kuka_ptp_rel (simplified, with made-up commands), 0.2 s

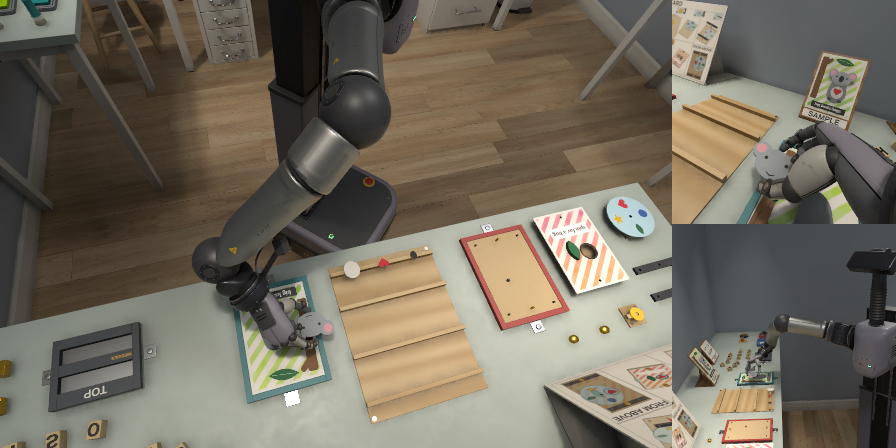R joints 111 54 -62 81 -70 82 96, 265 -594 860, 43 44 -78, 72 -69 1, 29, tips 13 11 105, 13 68 106, 5 36 61, -8 34 54. Torso joints 758. Base. Camera 357 -728 1526, -21 44 -88, 86 51 5

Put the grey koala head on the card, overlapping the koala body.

PTP_REL {A1 -3.47, A2 7.47, A3 3.03, A4 -11.08, A5 -2.54, A6 -0.39, A7 3.83}
GRIP(27.2)
